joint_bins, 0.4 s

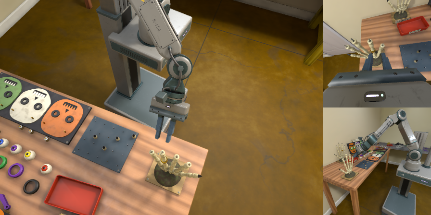R joints 97 31 59 115 -96 41 -70, 375 -492 208, 18 -69 -70, -98 -12 -13, 25. Torso joints 490. Base. Camera 474 -728 871, -20 43 -88, 88 48 3

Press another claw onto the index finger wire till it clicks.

153 129 117 164 74 117 164 58 128 128 128 128
